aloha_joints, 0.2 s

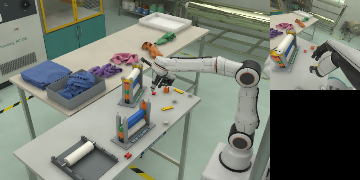R joints -7 0 102 -67 86 94, 604 -86 194, 34 -2 -94, -7 -100 0, 36, tips 21 38 176, 34 95 178, 9 95 178, -14 57 94, -31 55 85. Torso joints 388. Base. Camera -46 1205 1103, 44 -71 -54, -85 -53 0
[-0.119, 0.002, 1.781, -1.172, 1.495, 1.645, 0.27, 0.021, 0.038, 0.176, 0.034, 0.095, 0.178, 0.009, 0.095, 0.178, -0.014, 0.057, 0.094, -0.031, 0.055, 0.085, 0.388, 0.000, 0.000, 0.000]

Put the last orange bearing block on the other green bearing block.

[0.025, -0.008, 1.865, -1.113, 1.275, 1.646, 0.26, 0.021, 0.038, 0.176, 0.034, 0.095, 0.178, 0.009, 0.095, 0.178, -0.014, 0.057, 0.094, -0.030, 0.056, 0.084, 0.387, 0.000, 0.000, 0.000]
